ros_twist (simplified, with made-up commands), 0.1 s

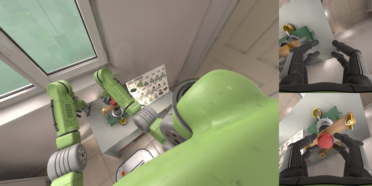R 509 -129 232, 0 0 -100, 58 82 0, 43, tips 18 -29 146, 18 30 146, -18 30 147, -18 -29 146. L 549 74 235, 0 1 -100, 46 89 0, 35, tips 19 25 146, 18 -26 146, -18 -25 146, -18 26 146. Base. Camera 92 -45 854, 47 -36 -81, -61 -79 0

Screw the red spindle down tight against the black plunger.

right_twist: {linear: {x: 0.007, y: 0.006, z: 0.001}, angular: {x: 0.01, y: 0.00, z: 2.19}}
right_gripper: {position: 0.044}
right_thumb: {thumb_x: 0.000, thumb_y: 0.000, thumb_z: 0.000}
right_index: {index_x: 0.000, index_y: 0.000, index_z: 0.000}
right_middle: {middle_x: 0.000, middle_y: 0.000, middle_z: 0.000}
right_ring: {ring_x: 0.000, ring_y: 0.000, ring_z: 0.000}
left_twist: {linear: {x: 0.000, y: 0.000, z: 0.000}, angular: {x: 0.00, y: 0.00, z: 0.00}}
left_gripper: {position: 0.035}
left_thumb: {thumb_x: 0.000, thumb_y: 0.000, thumb_z: 0.000}
left_index: {index_x: 0.000, index_y: 0.000, index_z: 0.000}
left_middle: {middle_x: 0.000, middle_y: 0.000, middle_z: 0.000}
left_ring: {ring_x: 0.000, ring_y: 0.000, ring_z: 0.000}
cmd_vel: {linear: {x: 0.000, y: 0.000}, angular: {z: 0.00}}
